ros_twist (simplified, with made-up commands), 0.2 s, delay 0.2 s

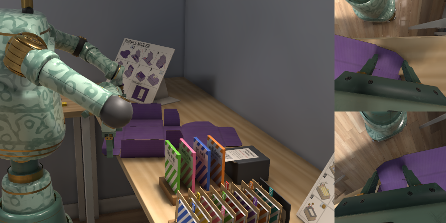R 305 -91 15, 1 5 -100, 17 98 5, 66. L 364 223 14, -1 -5 -100, 18 98 -5, 66. Base. Camera 161 -1582 647, 22 92 -31, 97 -23 1

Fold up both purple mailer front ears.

right_twist: {linear: {x: 0.008, y: 0.041, z: 0.105}, angular: {x: 0.00, y: 0.00, z: 0.00}}
right_gripper: {position: 0.065}
left_twist: {linear: {x: -0.008, y: -0.044, z: 0.105}, angular: {x: 0.00, y: 0.00, z: 0.00}}
left_gripper: {position: 0.065}
cmd_vel: {linear: {x: 0.000, y: 0.000}, angular: {z: 0.00}}
